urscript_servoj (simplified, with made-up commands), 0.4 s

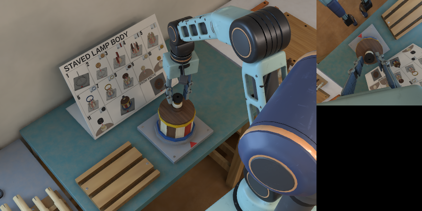R joints 2 19 -8 113 3 48 8, 456 -68 1009, 0 0 -100, 34 94 0, 45. Torso joints 395. Base. Camera -162 518 2028, 48 -39 -78, -62 -78 1
servoj([0.0405, 0.3302, -0.1343, 1.9806, 0.0549, 0.8323, 0.1375])
rq_move(173)
set_torso([0.395])
set_base([0.000, 0.000, 0.0000])

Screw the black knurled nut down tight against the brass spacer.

servoj([0.1794, 0.3263, 0.0258, 1.9824, -0.0119, 0.8293, -0.6419])
